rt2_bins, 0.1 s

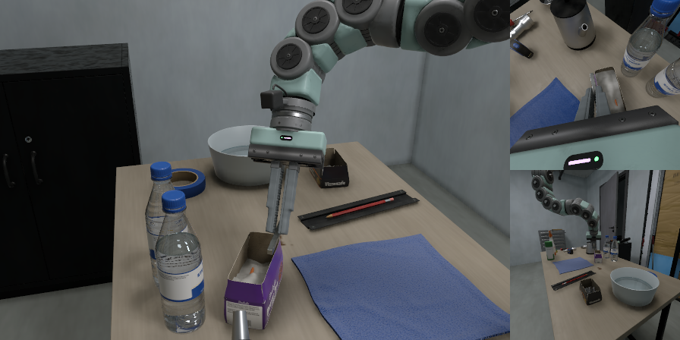R 175 293 899, -50 28 -82, 49 87 0, 7. Base. Camera -414 472 1284, 88 -22 -43, -24 -97 -1

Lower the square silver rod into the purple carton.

0 128 135 122 128 128 128 255 128 128 128
